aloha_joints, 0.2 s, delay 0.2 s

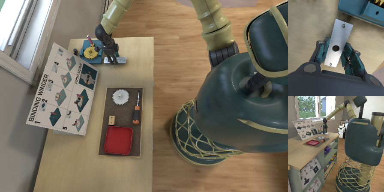R joints 149 33 12 113 -49 -49 31, 669 -339 782, 0 0 -100, -3 -100 0, 43. Torso joints 405. Base. Camera 395 270 1668, 8 -37 -93, -100 -2 -8
[2.603, 0.580, 0.204, 1.975, -0.851, -0.854, 0.545, 0.39, 0.405, 0.000, 0.000, 0.000]

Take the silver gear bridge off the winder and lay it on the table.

[2.585, 0.574, 0.196, 1.980, -0.860, -0.825, 0.552, 0.30, 0.405, 0.000, 0.000, 0.001]
